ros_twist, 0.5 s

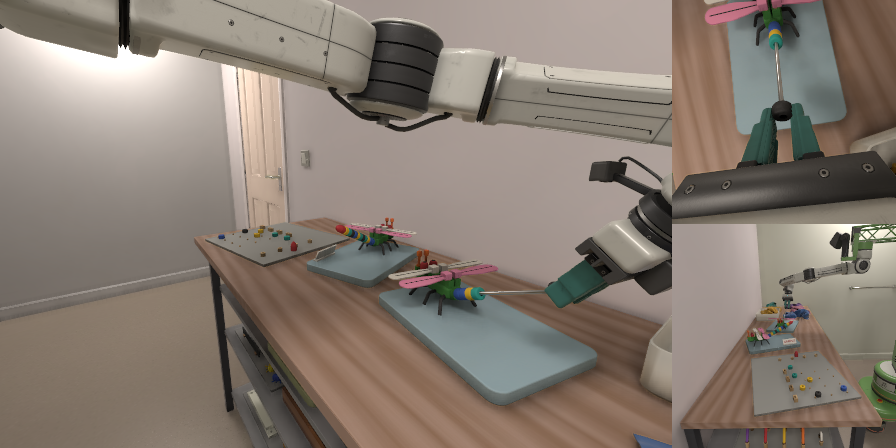R 907 4 142, -6 60 -80, 99 10 0, 20. Base. Camera 516 -267 325, 27 94 -23, 96 -28 -1

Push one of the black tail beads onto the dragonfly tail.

twist: {linear: {x: -0.002, y: 0.018, z: -0.013}, angular: {x: 0.00, y: 0.00, z: 0.00}}
gripper: {position: 0.013}
cmd_vel: {linear: {x: 0.000, y: 0.000}, angular: {z: 0.000}}
